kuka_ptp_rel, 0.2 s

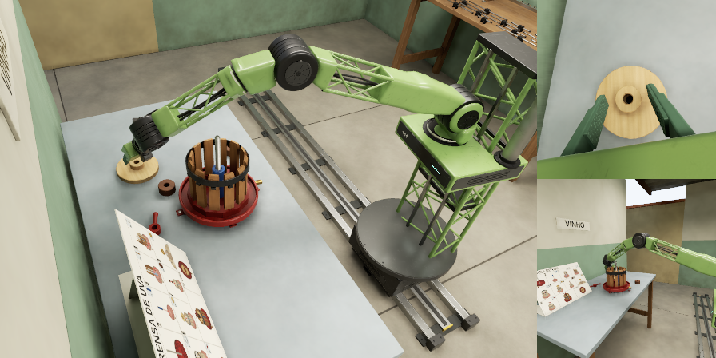R joints 3 67 54 -45 50 -89, 1186 -186 861, 24 -55 -80, -92 -40 0, 64. Torso joints 638. Base. Camera 1133 938 1819, -26 -66 -70, -95 31 7

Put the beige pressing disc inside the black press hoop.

PTP_REL {A1 0.10, A2 0.98, A3 -0.30, A4 -0.71, A5 -0.46, A6 0.68}
